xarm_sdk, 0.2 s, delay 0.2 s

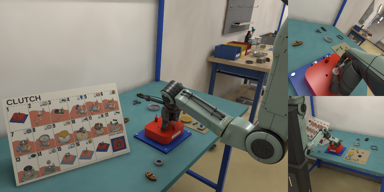R 493 -142 57, 11 2 -99, 30 -95 1, 17, tips 22 31 129, 24 80 130, 8 54 76, -14 51 67. Base. Camera 42 635 587, 55 -74 -39, -79 -61 3
arm.set_servo_cartesian([492.8, -141.7, 57.5, 179.2, -6.3, 17.6])
arm.set_gripper_position(127)
arm.move_thumb(22.4, 30.8, 128.5)
arm.move_index(23.5, 79.7, 130.3)
arm.move_middle(7.9, 54.4, 75.6)
arm.move_ring(-13.6, 51.2, 67.2)
base.move(0.0, 0.0, 0.0)

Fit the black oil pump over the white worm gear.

arm.set_servo_cartesian([492.8, -141.8, 101.9, 179.2, -6.3, 17.6])
arm.set_gripper_position(120)
arm.move_thumb(22.5, 31.1, 128.5)
arm.move_index(23.5, 80.7, 130.3)
arm.move_middle(7.9, 53.4, 82.8)
arm.move_ring(-13.6, 49.2, 73.2)
base.move(-0.1, 0.0, 0.0)
